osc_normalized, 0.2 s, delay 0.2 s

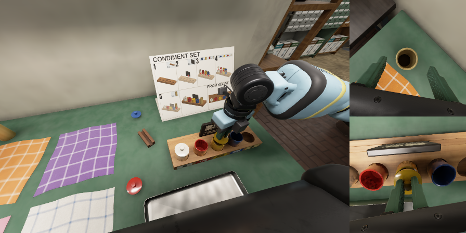R 396 -230 106, 0 -1 -100, 21 -98 1, 14. L 630 656 150, 38 28 -88, 59 -81 0, 75. Base. Head -12 48. Camera 207 -16 462, 65 -14 -74, -21 -98 0

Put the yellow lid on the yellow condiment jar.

[-0.003, 0.001, -0.021, 0.000, 0.000, 0.000, 0.78, 0.000, 0.000, 0.000, 0.000, 0.000, 0.000, -0.37, 0.000, 0.000, 0.000, 0.000, 0.000]
